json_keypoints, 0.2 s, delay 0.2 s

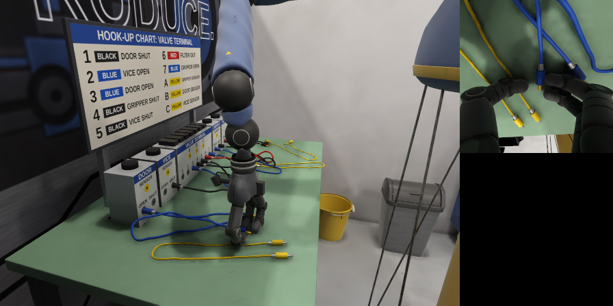R 612 -3 854, -5 4 -100, -50 -87 -1, 27, tips 0 -25 158, 15 24 160, -15 24 160. Base. Camera 673 595 1287, -3 -94 -33, -100 3 0
{"arm": {"points": [618.0, -7.3, 973.6, 623.3, 17.5, 854.0, 600.2, -23.0, 853.7], "thumb": [0.0, -25.3, 158.5], "index": [15.2, 24.0, 159.9], "middle": [-15.2, 23.8, 160.0]}, "base": [0.0, 0.0, 0.000]}

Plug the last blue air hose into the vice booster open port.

{"arm": {"points": [643.1, -20.2, 974.1, 645.3, 4.2, 854.3, 626.8, -38.6, 854.3], "index": [15.2, 23.8, 160.0], "middle": [-15.2, 23.2, 160.1]}, "base": [0.0, -0.1, 0.000]}
